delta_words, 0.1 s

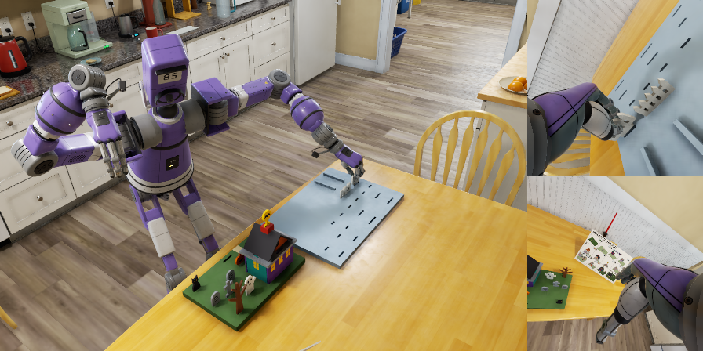R -415 615 1025, 0 100 0, 43 0 -90, 96, tips 15 -12 123, 21 106 124, 4 106 125, -13 107 122. L 318 1048 1545, 31 93 19, -75 12 65, 1, tips 15 -38 124, 23 -54 125, 6 -54 125, -10 -41 60. Base. Camera 1111, -3 55 83, 100 5 0

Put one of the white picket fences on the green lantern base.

R right 0 L left 12 up 25 away 4 tipaway 0 close 1t502487495i499507497m499507497r500499498 B500500500
